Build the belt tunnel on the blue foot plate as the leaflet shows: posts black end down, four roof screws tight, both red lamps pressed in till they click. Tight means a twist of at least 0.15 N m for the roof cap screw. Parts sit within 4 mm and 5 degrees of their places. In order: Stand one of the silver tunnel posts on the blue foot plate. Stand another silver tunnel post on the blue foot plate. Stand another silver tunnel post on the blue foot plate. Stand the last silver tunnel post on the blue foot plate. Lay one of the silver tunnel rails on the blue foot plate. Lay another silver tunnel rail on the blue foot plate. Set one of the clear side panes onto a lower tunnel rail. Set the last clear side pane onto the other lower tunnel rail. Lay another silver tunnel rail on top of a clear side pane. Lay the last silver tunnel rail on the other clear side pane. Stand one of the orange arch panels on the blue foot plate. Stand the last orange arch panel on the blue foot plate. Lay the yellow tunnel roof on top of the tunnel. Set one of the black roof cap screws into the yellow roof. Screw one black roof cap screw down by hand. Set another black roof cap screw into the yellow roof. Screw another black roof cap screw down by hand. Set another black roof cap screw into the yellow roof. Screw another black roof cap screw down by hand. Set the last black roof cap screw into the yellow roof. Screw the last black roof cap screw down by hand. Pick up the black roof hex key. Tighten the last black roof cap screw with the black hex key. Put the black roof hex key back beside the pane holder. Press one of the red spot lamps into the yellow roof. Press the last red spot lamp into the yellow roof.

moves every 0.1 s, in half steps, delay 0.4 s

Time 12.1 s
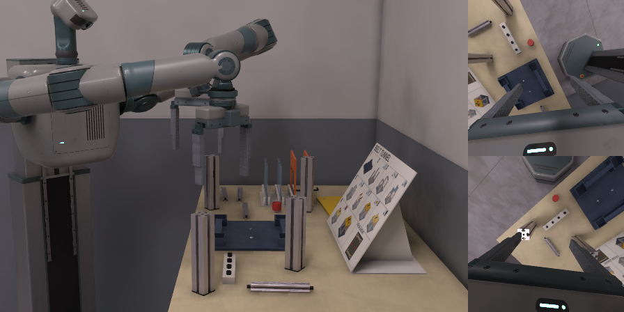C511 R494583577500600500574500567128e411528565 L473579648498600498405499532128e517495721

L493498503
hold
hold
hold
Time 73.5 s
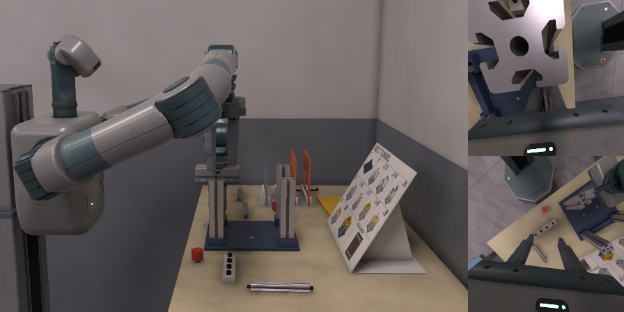C511 R493581598500600500568500573064e479532516 L488637656500600500400500501019e480541736

hold
L498500501500500500523
hold
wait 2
L499492498
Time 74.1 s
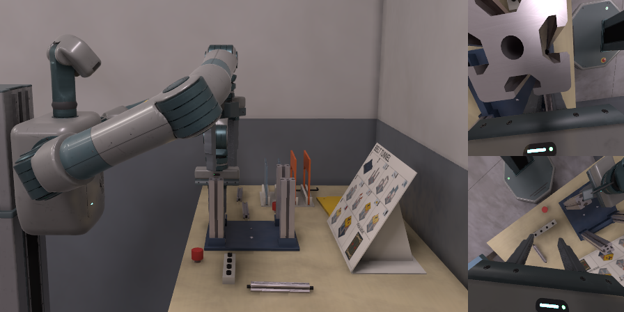C511 R493581598500600500568500573064e479532516 L488638656500600500400500501019e480541735

L499480498
L499454498
L498422501
L497390499
L498362501e458430514
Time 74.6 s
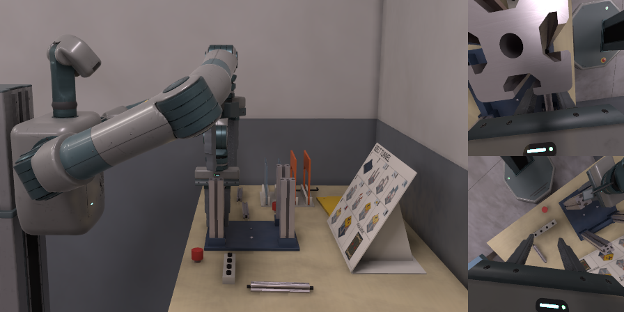C511 R493581598500600500568500573064e479532516 L488638656500600500400500501042e480541735

L498346501e452422510
L496338502e449424509
L498346514e448438516
L502364537e446456531
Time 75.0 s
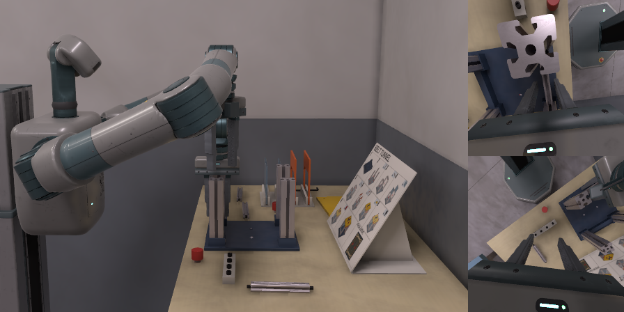C511 R493581598500600500568500573064e479532516 L488628656500600500400500501042e477536737

L508398572e444484554
L515438608e440516582
L519476635e436542597
L522504651e432558604
